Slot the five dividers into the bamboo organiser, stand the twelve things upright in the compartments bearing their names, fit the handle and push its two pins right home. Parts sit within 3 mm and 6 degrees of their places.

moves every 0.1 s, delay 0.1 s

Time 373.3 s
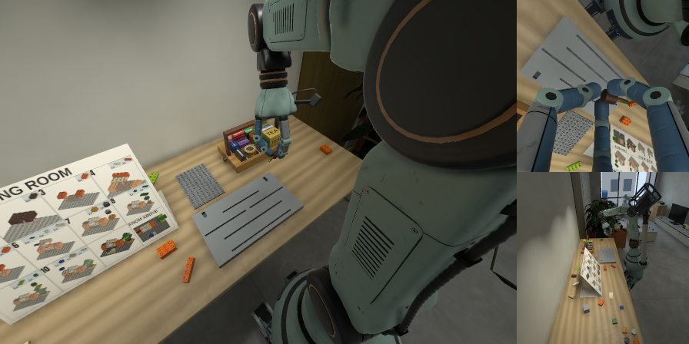C549 R513582333510593464438478425012t500489645i514506646m486507645e534511273 E464549

B499476500
B499477500
B500479500
B500480500
B500482500
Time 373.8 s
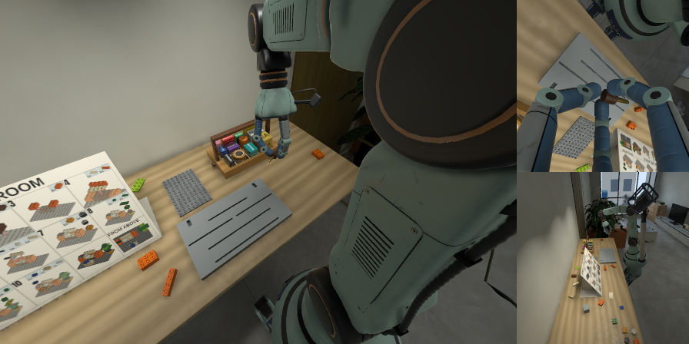C549 R513582333510593464438478425012t500489645i514506646m486507645e534511274 E464549

B500483500
B500484500
B500485500
B500487500
B500489499
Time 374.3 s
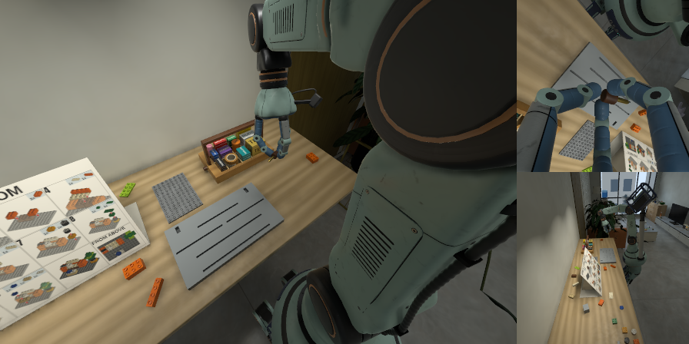C549 R513582333510593464438478425012t500489645i514506646m486507645e534511273 E464549

B500490499
B500491500
B500493500
B500495500
B500496500
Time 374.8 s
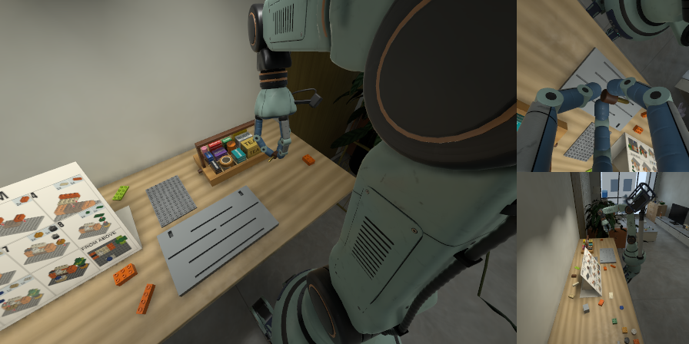C549 R513582333510593464438478425012t500489645i514506646m486507645e534511273 E464549

hold
hold
hold
hold
hold
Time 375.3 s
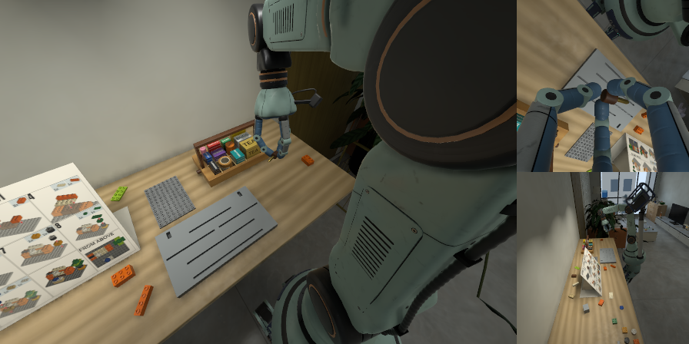C549 R513582333510593464438478425012t500489645i514506646m486507645e534511274 E464549

hold
R502503512501501501500
R503506525502503502500
R505509538503504502500
R506511547504505503500
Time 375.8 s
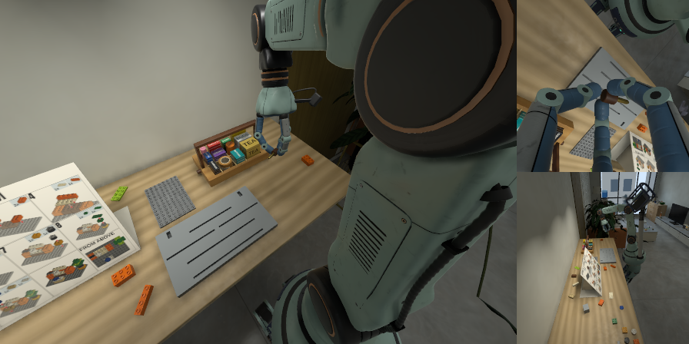C549 R514583338508594465436478426012t500489645i514506646m486507645e533512278 E464549

R507511550504505503500
R507512550505505503500
R504516550505506503500
R502520549505506503500
R501522547506506503500
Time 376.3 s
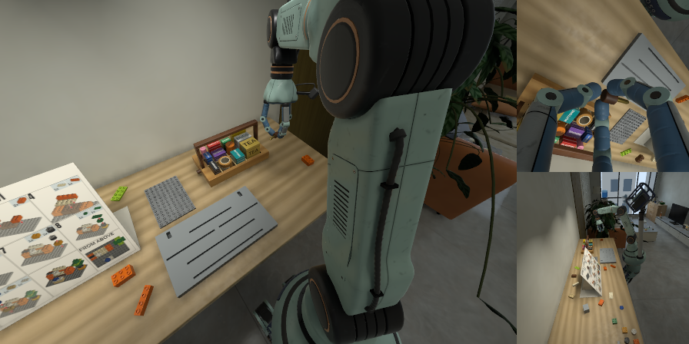C549 R516590365499596472430479431012t500489645i514506646m486507645e531519298 E464549

R501522547506506503500
R502519548506506503500
R503518551506506503500
R503520550506506503500
R501525547506506503500
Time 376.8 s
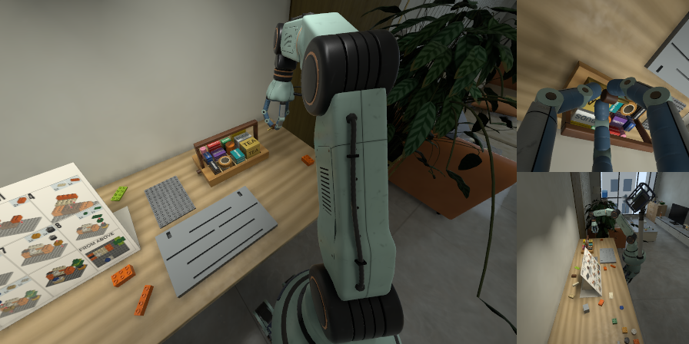C549 R517601392491598481424481438012t500489645i514506646m486507645e532531318 E464549

R498531542506505502500
R496536538505504502500
R493541531503503501500
R491545526
R489547520
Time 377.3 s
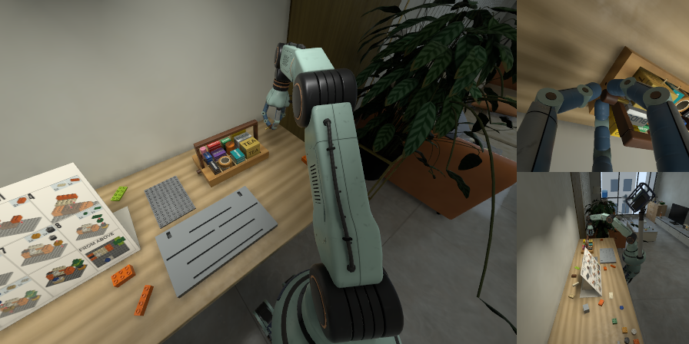C549 R516619414486598489420482443012t500489645i514506646m486507645e532549335 E464549

R488546514
R490537508
R493526504
R497513501
hold
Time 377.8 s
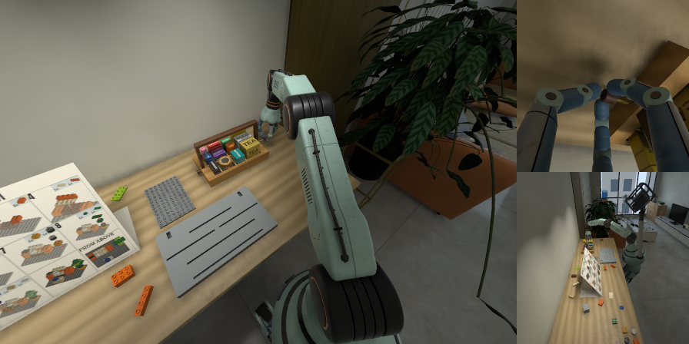C549 R511640421486599489420483443012t500489645i514506646m486507645e530563343 E464549

hold
hold
hold
R498501497500500501500
R497502495499500502500
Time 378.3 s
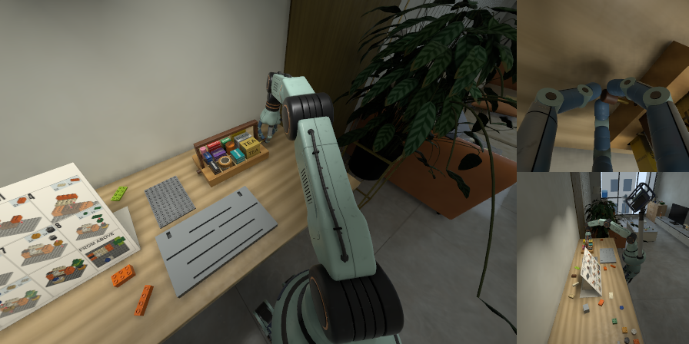C549 R510641421486599490420483443012t500489645i514506646m486507645e530563343 E464549

R497502495
R497501497
R496500497
R497500497
R497500498
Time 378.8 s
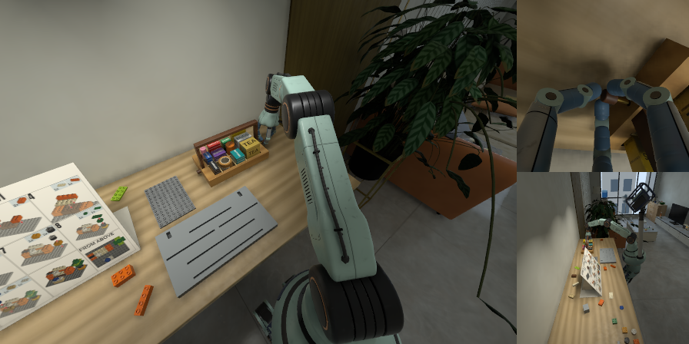C549 R508642419485598489420481443012t500489645i514506646m486507645e529561342 E464549

R496500498
R496500497
R496500497
hold
hold
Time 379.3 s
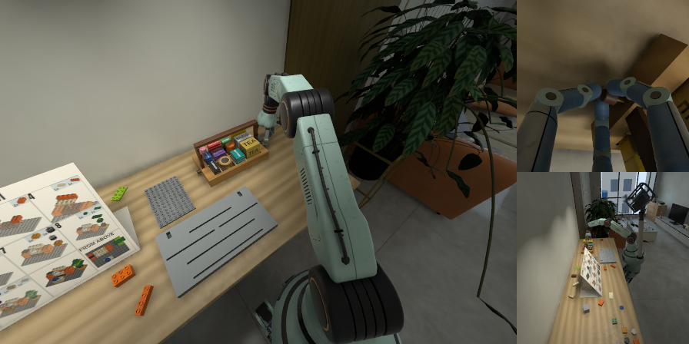C549 R506642417485598489420481443012t500489645i514506646m486507645e528559341 E464549

R500500500
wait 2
Rt500498500i498500499m503500499
Rt500493501i501502500m499502500
Rt500491502i504504501m497504501
Rm496504501
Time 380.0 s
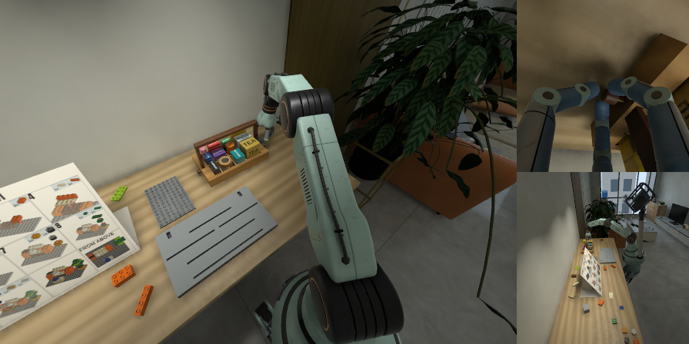C549 R506642417485598489420481443016t500485645i515507646m485507646e528559341 E464549

Ri503503501
Ri501501500
Rt500499500
R500499500
R500497500
R500494500m501500500
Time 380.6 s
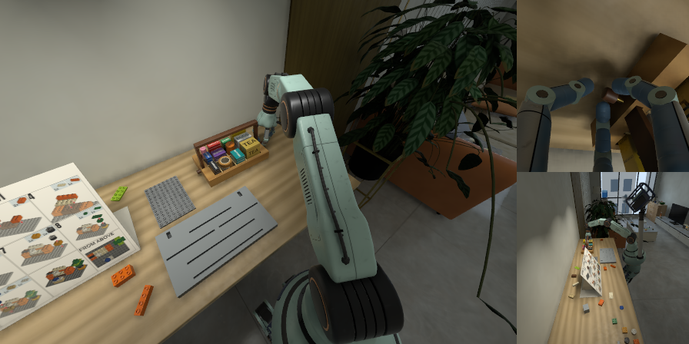C549 R506641417485598489420481443026t500480647i518510646m482511646e528559340 E464549

R501493500
R502494501
R506497505500499499500
R509500507
R508506506501500499500
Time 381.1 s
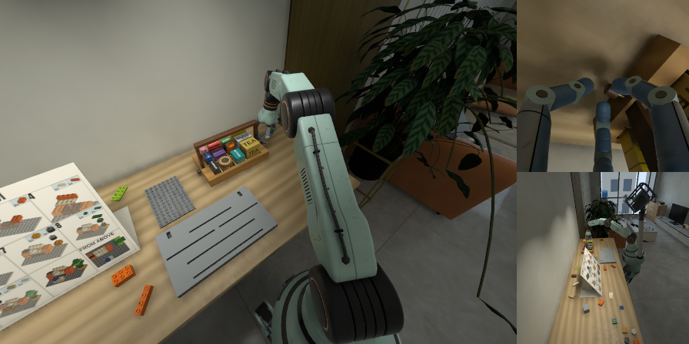C549 R508639419486598489420482442025t500479647i518510646m482511646e529559341 E464549

R504509503
R501507501
hold
hold
Rt500505500i496498500m504497500
hold
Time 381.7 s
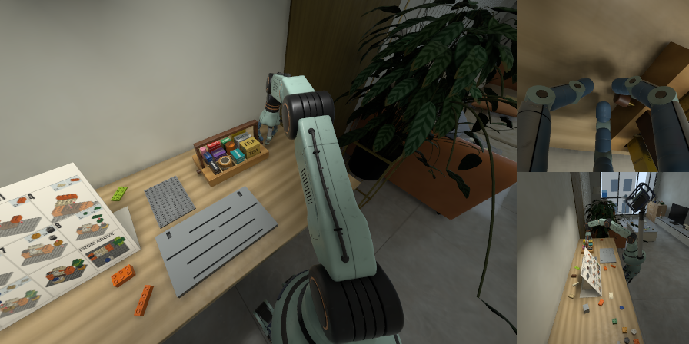C549 R510642420486599490420483442025t500479647i518510646m483511646e529561342 E464549

Rt500505500i496498500m504497500
Rt500505500i496497500m504497500
Rt500505500i496497500m504498500
Rt500505500i496497500m504498500
Rt500505500i495498500m504498500
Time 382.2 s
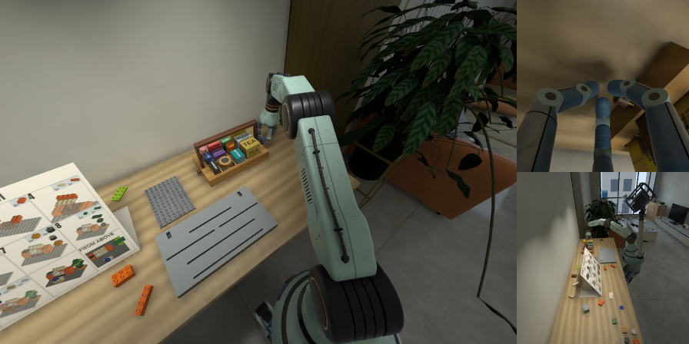C549 R510642420486599490420483442011t500487647i512507647m488507647e529561342 E464549

Rt500505500i495498500m504497500
Rt500505500i495498500m504497500
Rt500504500i495497500m505497500
Rt500503498i496497498m504498498
Rt500506497i494496496m506496496
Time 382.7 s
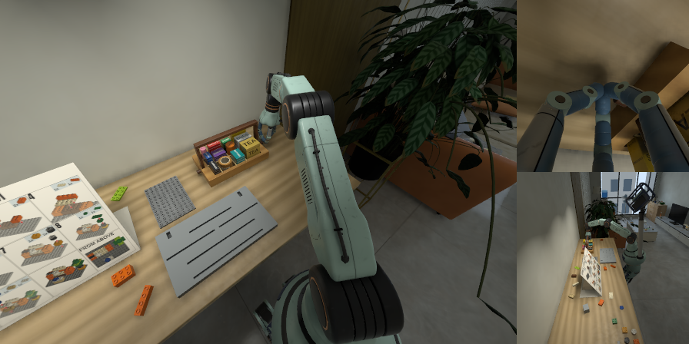C549 R510642420486599490420483442000t500493648i507505648m493504648e529561342 E464549

Ri493496496m507496496
hold
Ri494496497
Rm506496497
R497500498
R495500496
R495500497
R496499498
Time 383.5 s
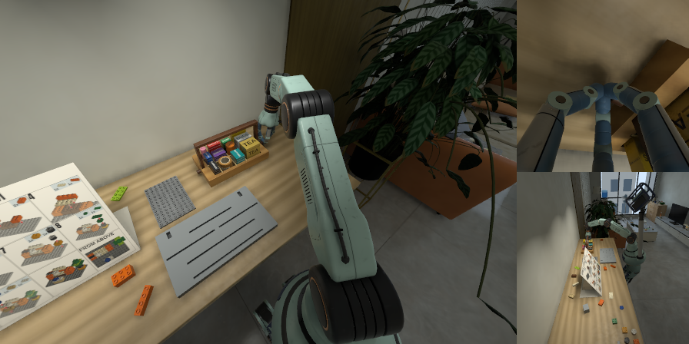C549 R509642419486599490420483442000t500493647i506504648m493504647e529560341 E464549

R497499498
R497499497m506497497
R497500497
R497499498i494497497
R497499498
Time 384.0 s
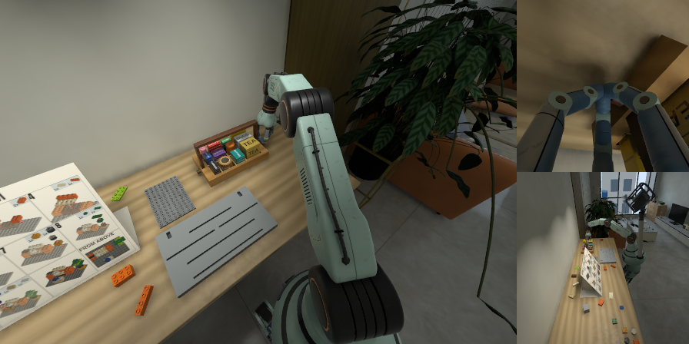C549 R507641418486599490420483442000t500493647i506504648m493504647e528559340 E464549

R497500498
R498500498
R498500499t500505498
hold
Rt500505497i495498497m505498497
R500500500
R504499503t500505497
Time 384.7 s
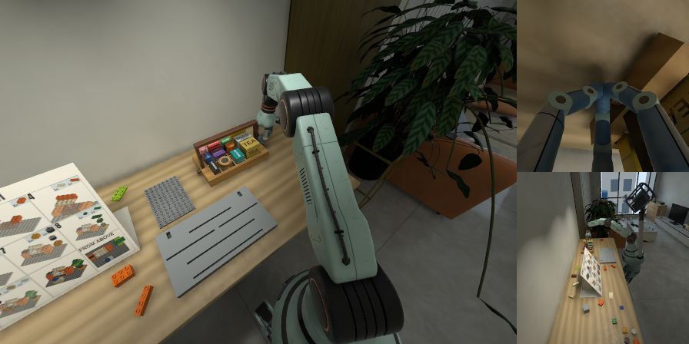C549 R506641417486599490420483442000t500493648i506503647m493503647e527558340 E464549

R509497506t500504497m505499497
R509487505t500496499i502501499m498502499
R506476500t500482500i514508500m486508500
R506467490t500479500i521513500m479513500
R510463481t500478500i520512500m481512500
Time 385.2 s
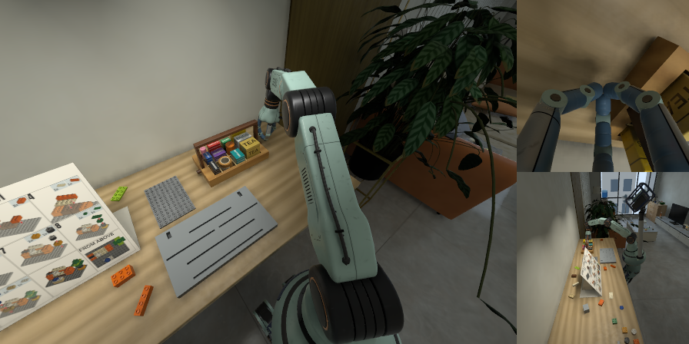C549 R509635418486599490420483442007t500488646i509506647m490506646e529558340 E464549

R516465473m488507500
R520470467t500494500i506503500
R521473466
R519475468
R515482475t500501500i500499500m500499500
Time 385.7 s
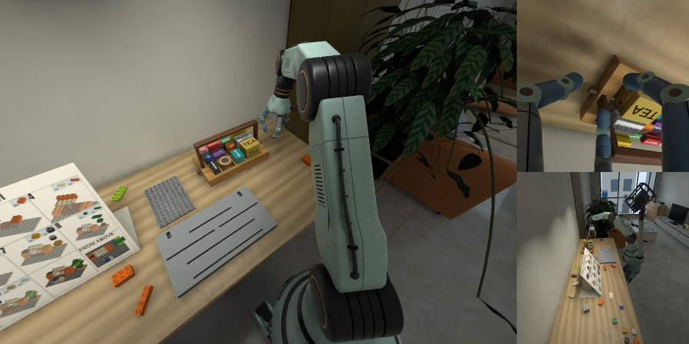C549 R518617404486599491420483442051t500466647i529517647m471517647e533537325 E464549

R510487482
R505494491
hold
hold
R500500501
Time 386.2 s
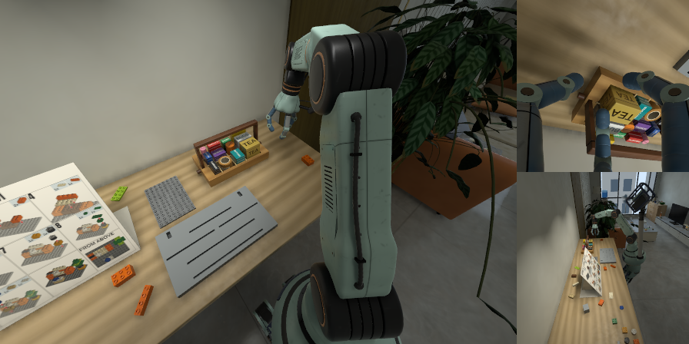C549 R523611395486599490420483442051t500467647i529517647m471517647e535530317 E464549

hold
hold
hold
hold
hold
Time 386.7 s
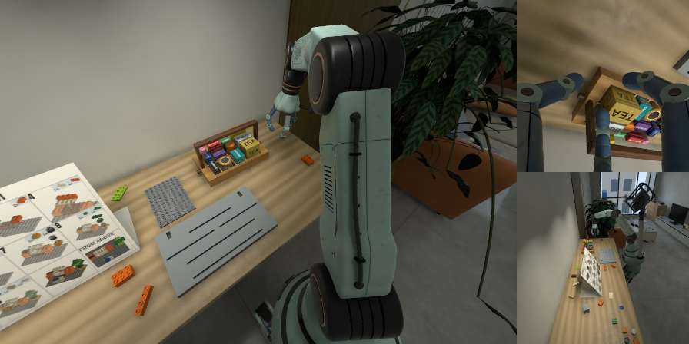C549 R523611396486599490420483442051t500467647i529517647m471516647e535530317 E464549

hold
hold
hold
hold
hold
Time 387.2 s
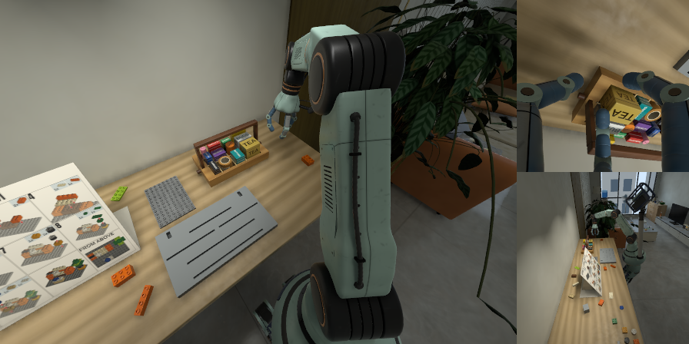C549 R523611396486599490420483442051t500467647i529517647m471516647e535530317 E464549

done
